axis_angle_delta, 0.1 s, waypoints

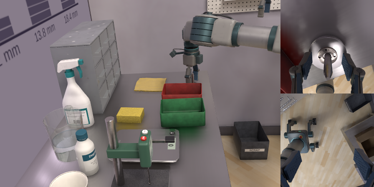R 375 -410 245, 0 0 -100, 0 -100 0, 96. L 554 5 32, 0 -1 -100, 0 -100 1, 58. Base. Camera 0 1061 574, 57 -69 -44, -80 -59 -10

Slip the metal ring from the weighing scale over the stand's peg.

right position: 0.0 0.0 0.0; rotation: -0.62 -0.78 -0.03 0.1
left position: 0.0 -0.1 1.1; rotation: -0.16 0.34 0.93 0.4
base: 0.0 0.1 0.0
